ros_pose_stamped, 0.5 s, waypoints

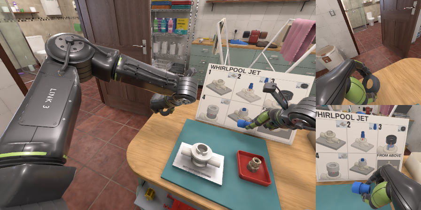R 634 -55 119, 10 48 -87, 96 -29 -4, 10, tips 15 29 124, 16 62 125, 7 45 62, -10 42 57, -22 42 51. L 533 276 133, 42 5 -91, 2 -100 -5, 42, tips 15 -18 124, 23 -75 125, 6 -75 125, -10 -43 56, -22 -42 51. Base. Camera 99 46 489, 71 43 -56, 52 -85 0
right_pose: {position: {x: 0.6336, y: -0.0546, z: 0.1185}, orientation: {x: -0.779, y: -0.573, z: -0.190, w: 0.167}}
right_gripper: {position: 0.0099}
right_thumb: {thumb_x: 0.0153, thumb_y: 0.0287, thumb_z: 0.1240}
right_index: {index_x: 0.0156, index_y: 0.0622, index_z: 0.1254}
right_middle: {middle_x: 0.0067, middle_y: 0.0450, middle_z: 0.0624}
right_ring: {ring_x: -0.0104, ring_y: 0.0416, ring_z: 0.0566}
right_little: {little_x: -0.0218, little_y: 0.0417, little_z: 0.0511}
left_pose: {position: {x: 0.5335, y: 0.2757, z: 0.1333}, orientation: {x: -0.976, y: -0.006, z: -0.216, w: 0.025}}
left_gripper: {position: 0.0423}
left_thumb: {thumb_x: 0.0146, thumb_y: -0.0179, thumb_z: 0.1243}
left_index: {index_x: 0.0234, index_y: -0.0750, index_z: 0.1251}
left_middle: {middle_x: 0.0056, middle_y: -0.0753, middle_z: 0.1254}
left_ring: {ring_x: -0.0100, ring_y: -0.0431, ring_z: 0.0561}
left_little: {little_x: -0.0219, little_y: -0.0420, little_z: 0.0509}
base: {forward: 0.0000, left: 0.0000, turn_left: 0.000}

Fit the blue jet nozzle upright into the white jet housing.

right_pose: {position: {x: 0.5913, y: -0.0580, z: 0.1440}, orientation: {x: -0.875, y: -0.463, z: -0.111, w: 0.086}}
right_gripper: {position: 0.0000}
right_thumb: {thumb_x: 0.0176, thumb_y: 0.0466, thumb_z: 0.1182}
right_index: {index_x: 0.0182, index_y: 0.0453, index_z: 0.1194}
right_middle: {middle_x: 0.0067, middle_y: 0.0450, middle_z: 0.0622}
right_ring: {ring_x: -0.0106, ring_y: 0.0419, ring_z: 0.0565}
right_little: {little_x: -0.0212, little_y: 0.0408, little_z: 0.0516}
left_pose: {position: {x: 0.5334, y: 0.2760, z: 0.1332}, orientation: {x: -0.976, y: -0.006, z: -0.216, w: 0.024}}
left_gripper: {position: 0.0278}
left_thumb: {thumb_x: 0.0179, thumb_y: -0.0558, thumb_z: 0.1113}
left_index: {index_x: 0.0217, index_y: -0.0552, index_z: 0.1202}
left_middle: {middle_x: 0.0056, middle_y: -0.0554, middle_z: 0.1189}
left_ring: {ring_x: -0.0102, ring_y: -0.0429, ring_z: 0.0560}
left_little: {little_x: -0.0212, little_y: -0.0411, little_z: 0.0516}
